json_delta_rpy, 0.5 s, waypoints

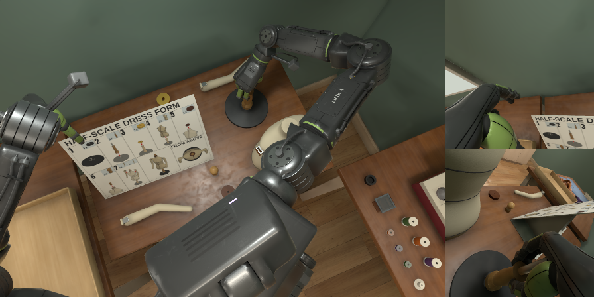R 287 -450 139, 1 -1 -100, 6 100 -1, 18, tips 14 30 124, 24 62 125, 6 63 124, -10 40 61, -21 40 55. L 491 7 491, 0 0 -100, -100 0 0, 96, tips 15 12 123, 23 -106 124, 6 -106 125, -10 -40 66, -21 -39 59. Base. Camera 69 -40 1109, 17 -19 -97, -79 -61 -1

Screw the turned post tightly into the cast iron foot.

{"right": {"position": {"x": -0.7, "y": -0.9, "z": 1.8}, "rotation": {"roll": 0.3, "pitch": -0.6, "yaw": -52.9}, "grip": 0.03, "thumb": {"thumb_x": 4.0, "thumb_y": 13.0, "thumb_z": -3.0}, "index": {"index_x": -1.1, "index_y": -6.9, "index_z": -2.0}, "middle": {"middle_x": -0.1, "middle_y": -5.4, "middle_z": -2.0}, "ring": {"ring_x": 0.0, "ring_y": 1.4, "ring_z": -3.6}, "little": {"little_x": 0.0, "little_y": 1.0, "little_z": -2.3}}, "left": {"position": {"x": 0.0, "y": 0.3, "z": -0.1}, "thumb": {"thumb_x": -0.1, "thumb_y": -0.3, "thumb_z": 0.1}, "index": {"index_x": -0.1, "index_y": -0.1, "index_z": 0.0}, "middle": {"middle_x": 0.1, "middle_y": 0.0, "middle_z": 0.0}, "ring": {"ring_x": -0.2, "ring_y": -0.7, "ring_z": 0.4}, "little": {"little_x": 0.5, "little_y": 0.4, "little_z": 0.2}}, "base": {"forward": -0.1, "left": 0.1, "turn_left": 0.0}}
